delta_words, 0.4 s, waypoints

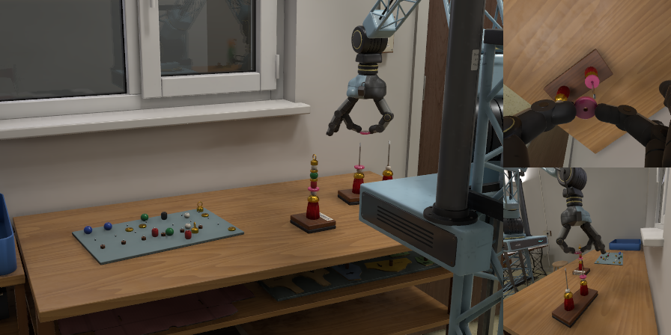R 344 407 1929, -1 100 0, -92 -1 38, 22, tips 0 -25 158, 30 100 173, 0 20 160, -30 99 174. Base. Camera 629, 0 26 97, 100 0 0

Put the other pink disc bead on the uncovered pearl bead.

R right 81 up 8 away 38 cw 7 close 15t500503499i500500500m500495498r500500500 B500500500
